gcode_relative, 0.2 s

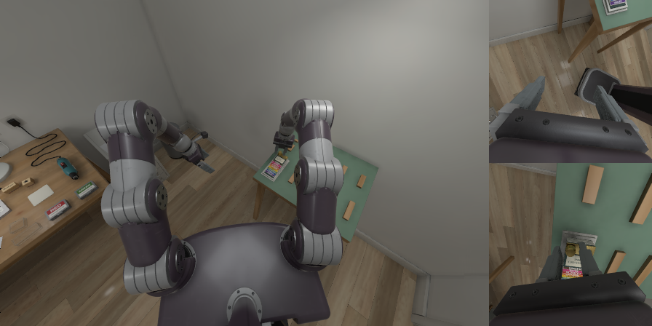R 539 -276 61, -1 0 -100, -43 -90 0, 34. L 481 108 112, 2 -43 -90, -96 -26 10, 94. Base. Camera 15 -10 765, 56 -7 -83, -13 -99 0

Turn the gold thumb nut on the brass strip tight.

T1 G91 G1 X-0.1 Y0.0 Z0.0 A-0.1 B-0.4 C0.2 S13.7
